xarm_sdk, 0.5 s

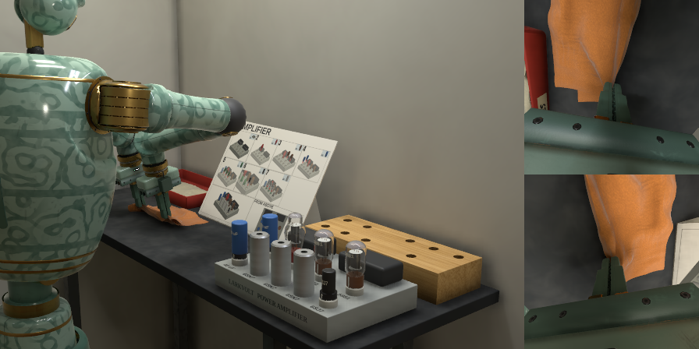R 457 -71 35, 17 -8 -98, 89 -41 19, 2. L 516 56 36, 16 -9 -98, -89 41 -19, 2. Base. Camera -1175 -1176 624, 87 43 -24, 44 -90 0
right.set_servo_cartesian([456.9, -71.0, 34.7, 168.9, 0.1, 65.1])
right.set_gripper_position(12)
left.set_servo_cartesian([515.7, 56.5, 36.0, -169.2, -0.9, -114.9])
left.set_gripper_position(14)
base.move(0.0, 0.0, 0.0)

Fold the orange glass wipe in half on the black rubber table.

right.set_servo_cartesian([449.2, -67.1, 28.4, 169.3, -0.2, 65.1])
right.set_gripper_position(26)
left.set_servo_cartesian([507.9, 60.0, 29.5, -169.8, -0.6, -114.9])
left.set_gripper_position(26)
